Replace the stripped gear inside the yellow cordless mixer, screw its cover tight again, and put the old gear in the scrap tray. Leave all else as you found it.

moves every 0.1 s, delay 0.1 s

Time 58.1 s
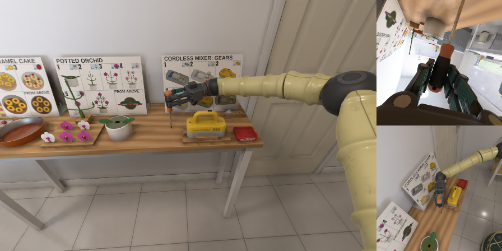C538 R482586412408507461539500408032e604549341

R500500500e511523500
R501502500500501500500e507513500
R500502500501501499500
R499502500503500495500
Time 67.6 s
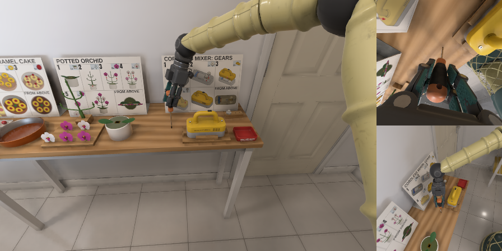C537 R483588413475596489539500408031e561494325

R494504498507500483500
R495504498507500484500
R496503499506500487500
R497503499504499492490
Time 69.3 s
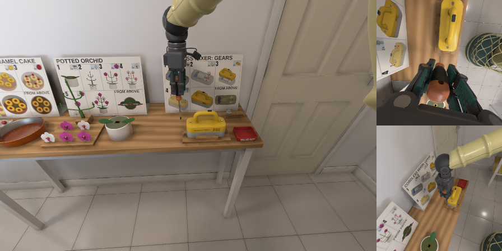C538 R497566403500600500465500406030e540470298

R526491486500528499500e497486478
R513503494499513499500
R503507500499504499500
hold
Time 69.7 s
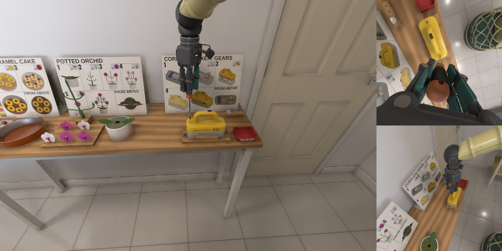C538 R504565399501600499441500419030e540467292

hold
hold
R499504500
R499508500
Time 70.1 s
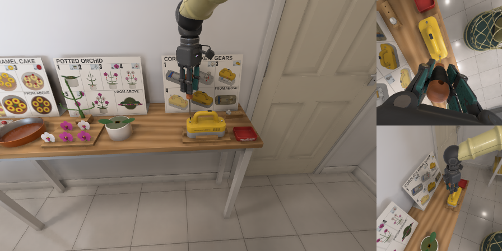C538 R504566399501600500441500419030e539467292

R499510500
R499509500500496501500
R499505499500475501500
R498504498500453500500e537505513
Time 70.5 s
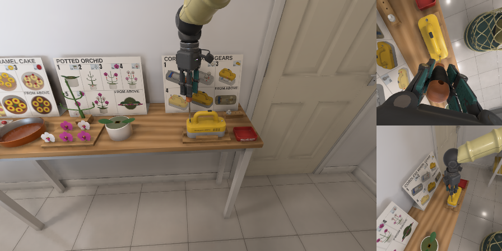C537 R504568399501600500454500411030e542468294

R499503497500442501500e547509517
R500503498499439501500
R500503497499439501500e548514519
R500502497500440501500
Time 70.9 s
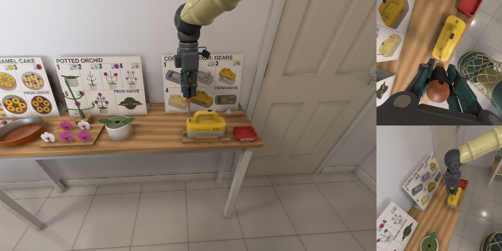C537 R503569398501600500539499408030e560472300

R501502497500440501500e544519519
R502502497500440501500
R503501498500439501500e541523519
R503501499499440501500
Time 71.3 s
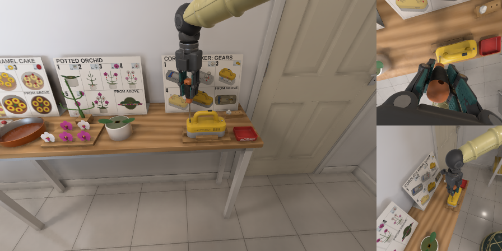C537 R504569396502600500599498484030e577479307

R503501501499441501500e534527520
R502501501500442501500
R502501501500442501500e528528517
R502501501500442502500
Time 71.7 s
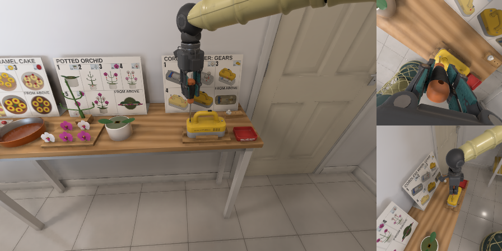C537 R505569397502600500582498557030e589490314

R501501502500444502500e523528516
R500501502500445502500
R499501502500445501500e516526515
R499501501500445501500
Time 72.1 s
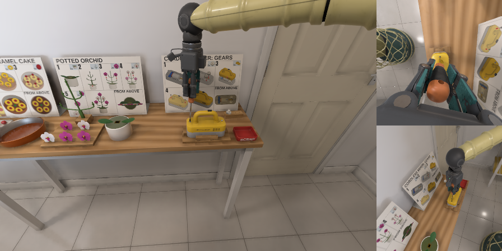C537 R506569397501600500514500599030e597500320

R499501501500445501500e513525514
R499501500500445501500
R499501500499445501500e509524512
R499501500499446501500
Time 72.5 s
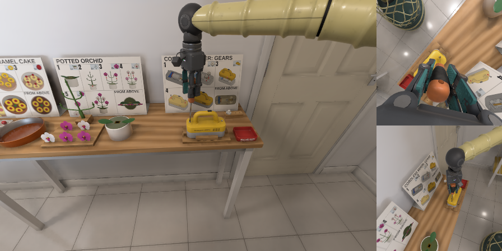C537 R506569398501600501437500577030e601510325

R499500501499450501500e507522511
R500493501500468501500
R501487502500492501500
R502488500500521500500e497490495
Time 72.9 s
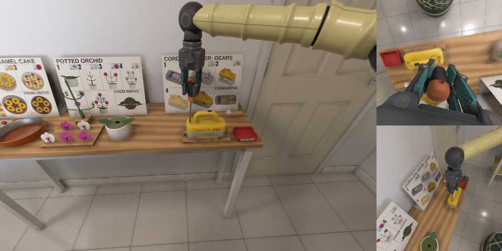C538 R506567398500600500409500541030e603515327

R501495498499543500500e495483491
R500499498499553500500e494480489
R500499498500554500500
R500499497500554499500e492478488
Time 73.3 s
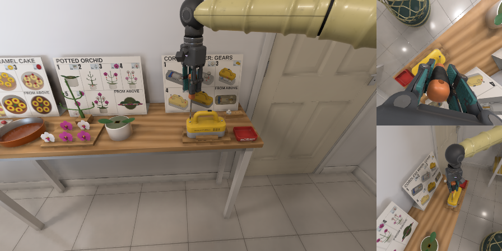C538 R506565398500600500467500594030e600506323

R499499497499555500500
R498499498499555500500e489477487
R498499498500554500500
R498499498500554500500e485477486
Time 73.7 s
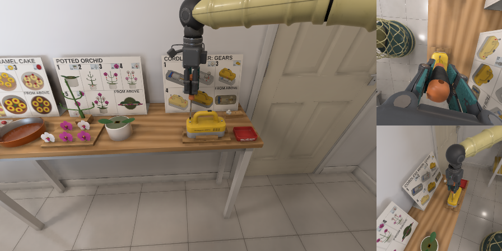C538 R506565397500600500537500593030e595496317

R497499498499556500500
R497500499499557500500e480477486
R497499500500557499500
R497499500500557499500e475477485
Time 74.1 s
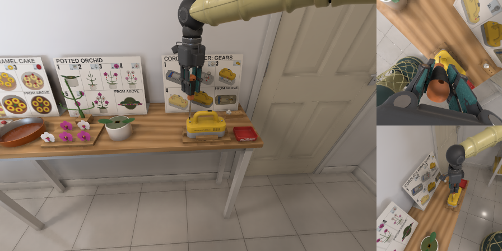C538 R505565397500600500594500534030e586486311

R497499500500558500500
R498500501500559500500e471478483
R498499501500560500500
R498499502499560500500
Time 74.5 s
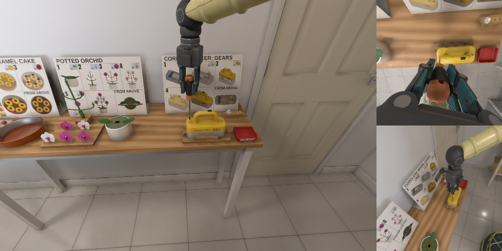C538 R504565397500600500586500449030e573476304

R498499503499560500500e463482483
R499500503500560500500
R500500502500559499500e460486483
R501499502500559499500
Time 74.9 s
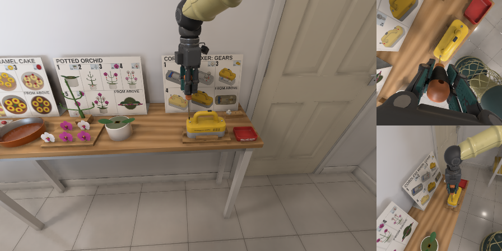C537 R504565398500600499513499401030e556470298

R501500502500559500500e457491484
R501500502500556500500
R501500501500535499500
R500499500500512499500
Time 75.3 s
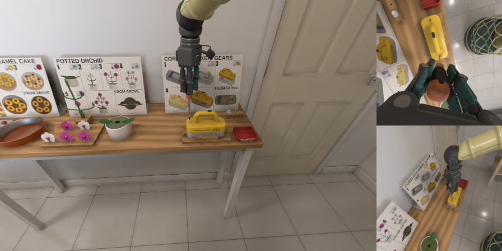C537 R504565399500600500443500418030e540467292

hold
R501500500
hold
R500503499
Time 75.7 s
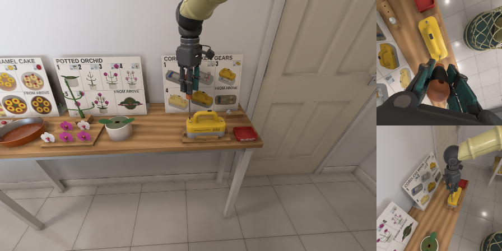C537 R504565399500600500441500419030e539467292

R502507498e504500501
R502509498e504501502
R500508499500497500500e505502503
R499504500500477500500
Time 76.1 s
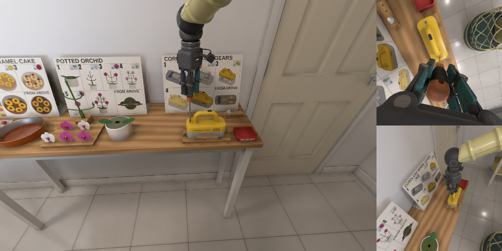C537 R505568398500600500443500418030e541467293

R499502499500455500500
R500502499500444501500e544508517
R500502499500442501500
R500502499500442501500e545514520
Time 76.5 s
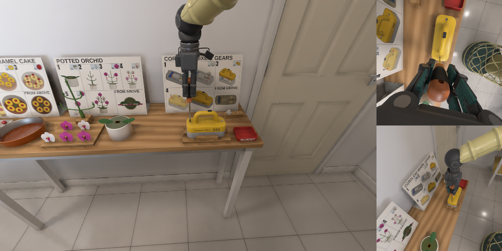C537 R504568398501600500514500401030e555470298

R499501499500443501500
R500501499499442501500e542519520
R500501499500442501500
R501501499500443501500e538522519
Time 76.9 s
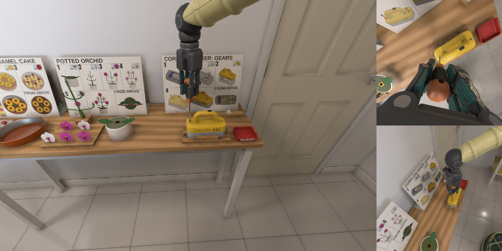C538 R504569397501600500589499454030e572477305

R501501499500443501500
R501501499499443501500e533526519
R501501499499443501500
R501501500499443501500e528527518
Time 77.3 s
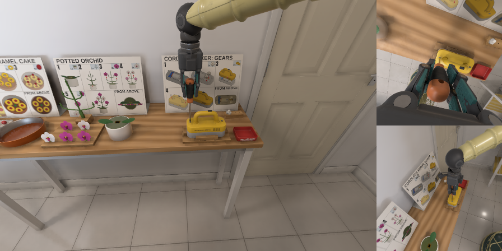C538 R505569397501600500596498527030e585486312

R501501500499443501500
R501501500500443501500e522527516
R501500500500443501500
R501500500500444501500e518526514
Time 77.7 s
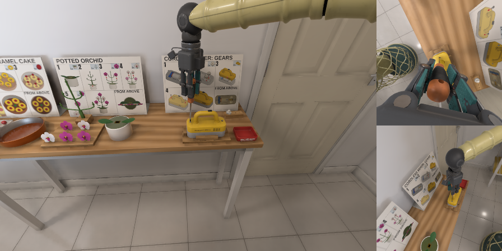C538 R505568397501600500543499590030e594497318

R500501501500446501500
R499501501500446501500e513524514
R499500500500446501500
R500500500500446501500e511523511
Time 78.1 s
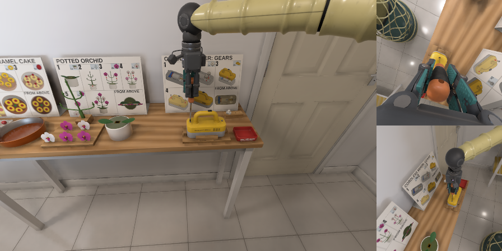C538 R505569397501600500464501593030e599507323

R500500500500446501500
R500501500500445501500e509523511
R499500500500446501500
R500496500500460501500e505515507
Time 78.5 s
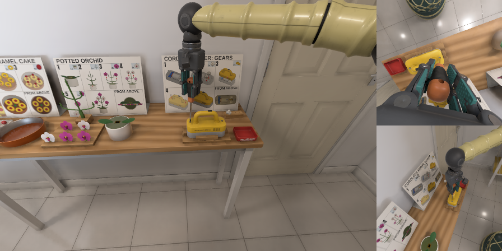C538 R505569398501600500405501531030e603515328

R500489501500482501500e502506502
R501487500499510501500e498494497
R500493499499536500500e495485493
R499498499500550499500e494480491
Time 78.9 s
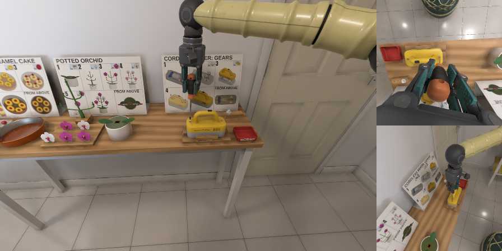C538 R506565398500600499416500554030e602514327

R499499499500554499500
R500499499500555500500e493478488
R499499498500554500500
R499500499499554500500e491480489
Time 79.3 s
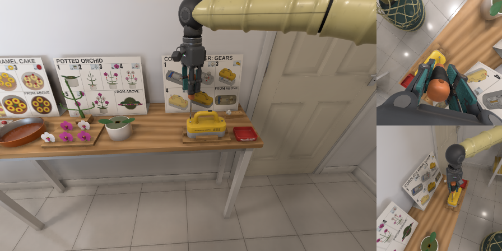C538 R505565397500600500472500596030e599504322

R498499499499555500500
R499499499500554500500e488478487
R499499499500555500500
R498499499500556500500e484477486
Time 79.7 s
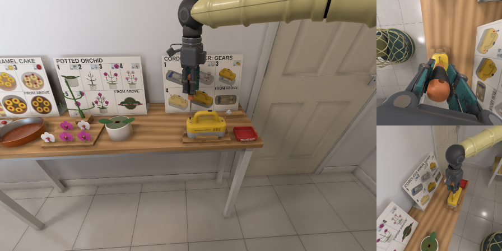C537 R505565397500600500560500580030e593495317

R498499500500557500500
R499499500499557500500e479477485
R499499500499558500500
R499499501500559500500e474477484
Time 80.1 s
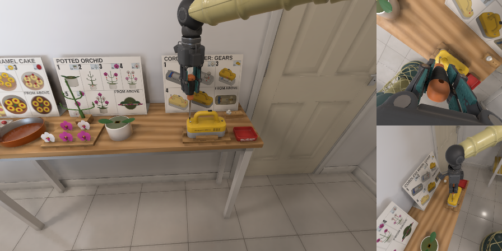C538 R505565397500600499599500517030e584484310

R498499501500559499500
R499500501500560499500e469478483
R499500501500560500500
R500500501500560500500
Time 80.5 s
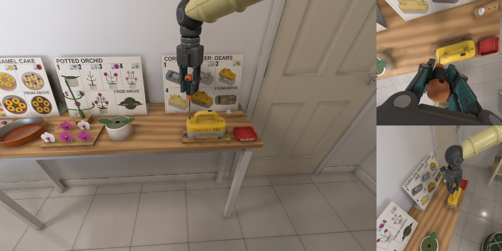C538 R504565398500600500575500434030e571475303

R500499501500559500500e462483482
R499499501500560500500
R500500501500560500500e459488482
R501499500500559500500
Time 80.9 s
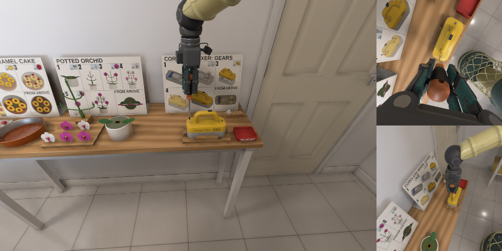C538 R504565398500600500495500400030e553468296

R501499500500544500500
R500499500500520499500
R501500500500505499500
hold
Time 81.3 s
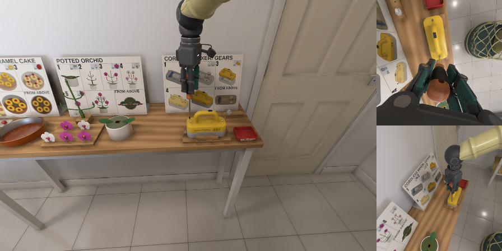C538 R505565398501600500456500410030e543466292

R500500500
R500502500
R502505499
R503508499e506501503
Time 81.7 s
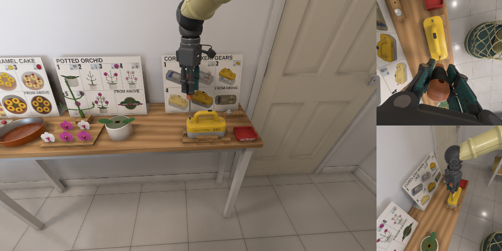C538 R505566398501600500456500410030e544467292

R501508499e505502504
R500506500500485501500
R499503500500463500500
R500502500500448500500e538509517
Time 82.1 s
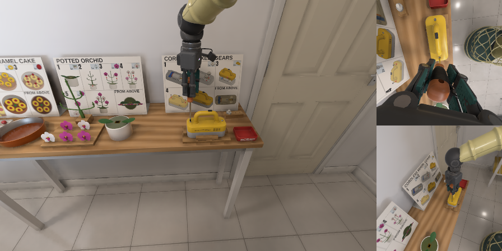C537 R505568398501600500490500400030e550468295

R500502500500443501500
R500501500499442501500e544516520
R499501500500443501500
R499501500500443501500e538520520
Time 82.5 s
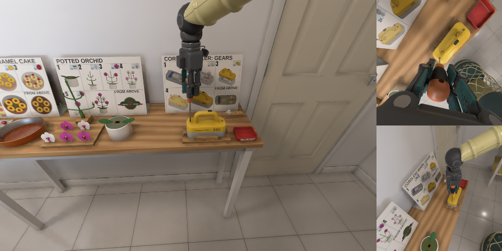C538 R505568398501600500568499427030e567474302

R499501499500442501500
R499501499500442501500e535523520
R499501499500443501500
R500501499499443501500e531526519
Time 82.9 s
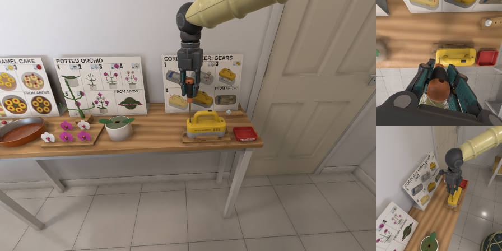C537 R505569398501600500600499504030e580482309

R500501498499443501500
R501501498499443501500e527527517
R501501499500443501500
R501501499499442501500e521527517
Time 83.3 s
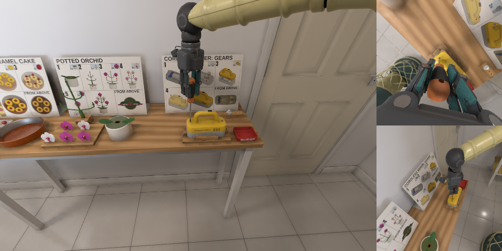C537 R505568397501600501571499571030e591493316

R501500500499443500500e518527516
R501500500500444500500
R501500500500445500500e514525513
R501500500500445500500
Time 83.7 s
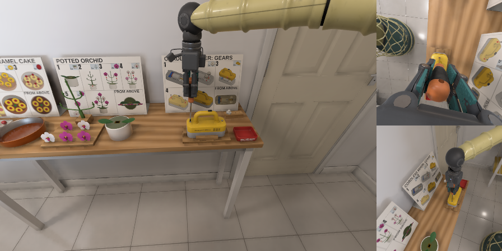C537 R505568397501600500494500600030e598503322

R500501500500446501500e511523512
R500500500500446501500
R500500499500446500500e508522511
R500500500500446500500
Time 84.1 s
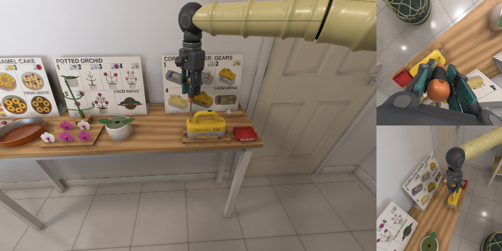C538 R505569397501600500417500556030e602512326

R500501500500446500500e506522510
R500498500500452500500
R500491499500472500500
R501487499499498500500
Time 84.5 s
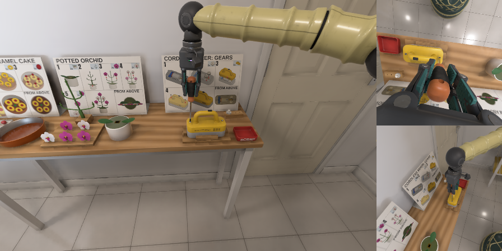C538 R506567397500600500400500505030e604518329

R500490499499527500500e497489495
R499497499500546500500e496485493
R498500500500553500500
R499499499500554500500e493479490
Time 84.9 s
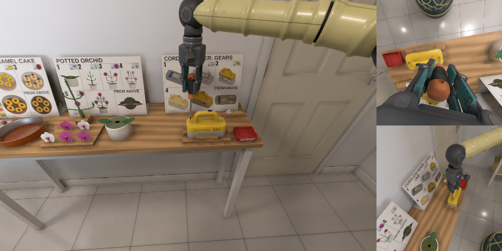C538 R505565397500600500419500558030e602512326

R499498499499554500500
R499500500499555500500e492479489
R499499500500555500500e490479489
R499499500500554499500
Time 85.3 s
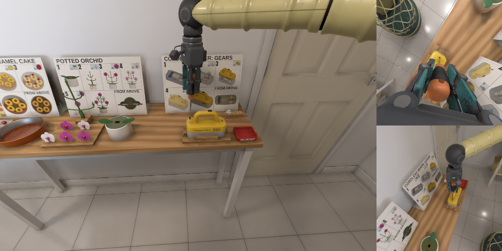C538 R505565397500600500487500599030e598503321

R499499499500555500500e487478488
R499499500500556500500
R499500500499557500500e484477487
R498499500499557500500
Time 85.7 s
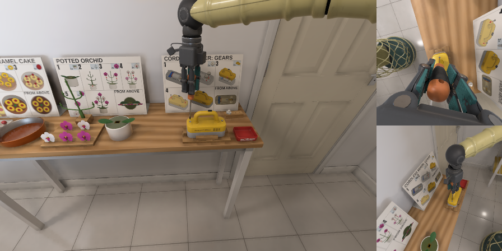C537 R505565397500600500565500576030e592493316

R499499501500558500500e480477485
R500499501500558500500
R500499501500559500500e475477483
R499499500499560500500
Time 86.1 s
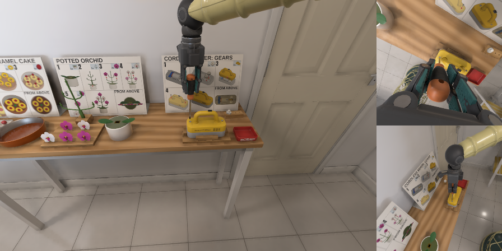C538 R505565398500600500600500499030e582483309

R499499500499560500500e470477482
R500499501500560499500
R501500501500560499500e466480482
R500500500500560500500
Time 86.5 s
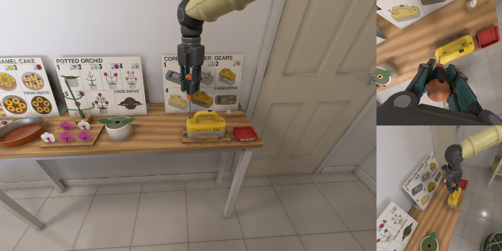C537 R505565398500600500552499415030e568473302

R501500499500559500500e462484481
R501499499500560500500
R500499500500553499500e462490484
R500499500500530499500
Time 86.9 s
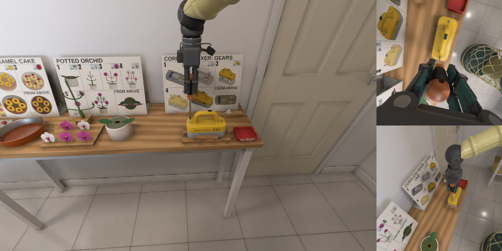C537 R505565398500600500480500402030e551467294

R501500500500509500500
R501500500
hold
hold
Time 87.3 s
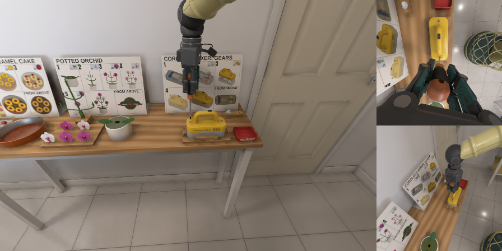C537 R505565398500600500472500404030e549467294

hold
hold
R499499500
hold
